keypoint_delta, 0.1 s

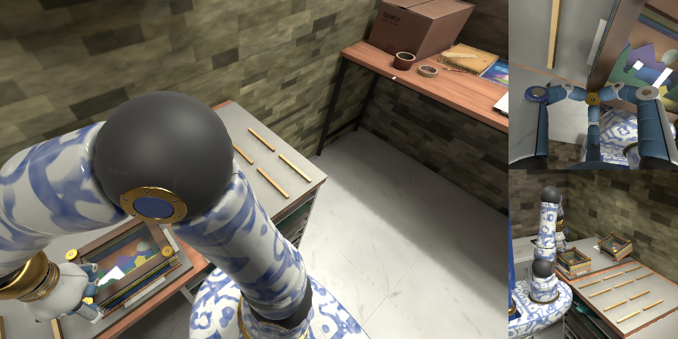R -338 565 114, 0 100 0, 89 0 47, 19, tips 0 -18 131, 15 8 132, -15 9 131. Base. Camera 663, 0 77 64, 100 0 0

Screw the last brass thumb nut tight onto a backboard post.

R500500500511500510488500489t500503499i494498496m505496497 B500500500
